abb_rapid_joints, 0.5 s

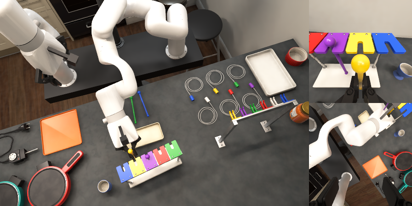R joints 58 -25 -20 99 -5 99 -22, 361 -154 412, 4 10 -99, 86 -50 -2, 89. L joints -76 -69 104 111 39 12 39, 623 -16 130, 85 16 -50, 18 -98 0, 6. Camera 822 96 1015, -40 3 -92, 24 97 -8
T_ROB_R: MoveAbsJ [57.5,-24.6,-20.1,99.2,-5.2,98.7,-22.0], vmax, fine, tool0;
T_ROB_R: g_MoveTo 89.0;
T_ROB_L: MoveAbsJ [-76.4,-68.6,104.3,111.4,39.3,12.4,38.6], vmax, fine, tool0;
T_ROB_L: g_MoveTo 6.1;

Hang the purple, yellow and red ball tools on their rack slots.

T_ROB_L: MoveAbsJ [-79.7,-69.0,105.5,109.0,39.1,11.5,38.2], vmax, fine, tool0;
T_ROB_L: g_MoveTo 0.3;
